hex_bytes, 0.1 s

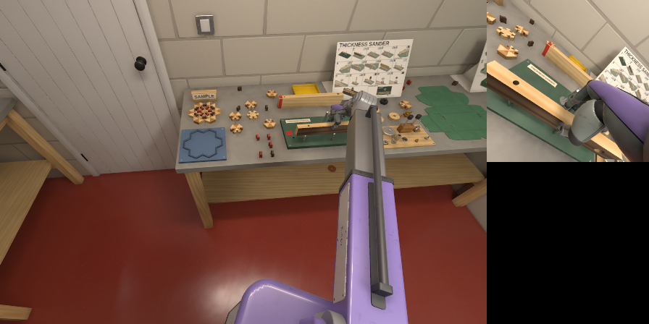R 399 704 749, -1 100 -2, -5 2 100, 18, tips 14 28 122, 24 61 123, 6 62 123, -8 29 64, -17 31 56. Base. Camera 829, 0 80 60, 100 0 0

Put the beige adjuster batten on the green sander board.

800800800800800800F75800800800800800800800800800800800800800800800800800800
